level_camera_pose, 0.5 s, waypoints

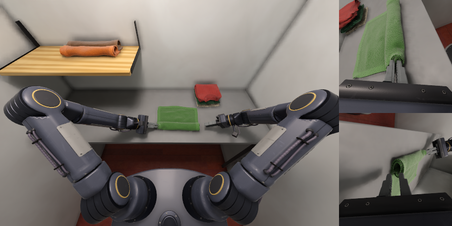R 242 619 384, -81 57 13, -59 -79 -17, 16. L -92 638 391, 77 59 26, -12 53 -84, 4. Base. Head 0 52. Camera 1468, 0 79 61, 100 0 0
R560655346419557513441421483016 L477660348577559526488553416004 B500500500 E500500

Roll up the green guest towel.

R561654346419558508470471409016 L477660348577559526488553416000 E501499
